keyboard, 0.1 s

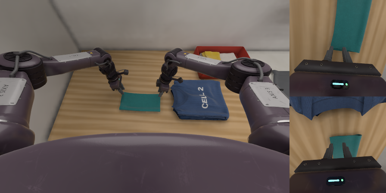R 103 675 382, -14 98 -14, 0 -14 -99, 30. L -152 674 400, 26 96 -13, 0 -13 -99, 30. Base. Head 0 62. Camera 746, 0 89 46, 100 0 0

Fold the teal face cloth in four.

R> d1 r2 L> d1 e1
